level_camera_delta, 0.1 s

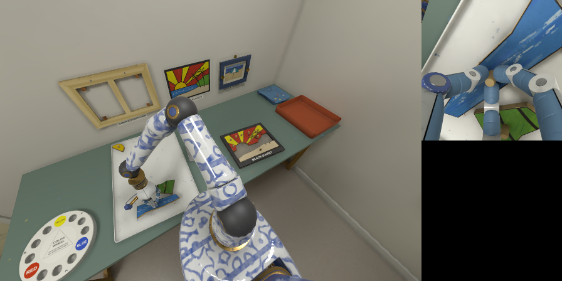R -275 754 216, 16 96 -24, -53 29 80, 8, tips 0 -12 146, 10 5 146, -11 6 146. Base. Head -29 51. Camera 800, 0 78 63, 100 0 0

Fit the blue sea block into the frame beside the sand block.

R500479500500500500492t500505497i492496495m508495496 B500500500
